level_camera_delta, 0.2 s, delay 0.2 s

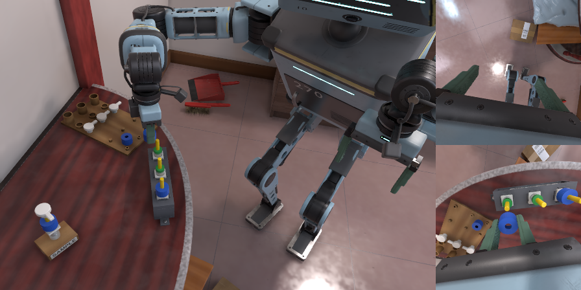R -130 653 687, -1 100 0, 31 0 -95, 32. L 349 507 465, 0 100 0, -77 0 63, 110. Base. Camera 805, 6 70 71, 100 -9 0

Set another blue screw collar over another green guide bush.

R522491457500414500496 L500500500 B500500500
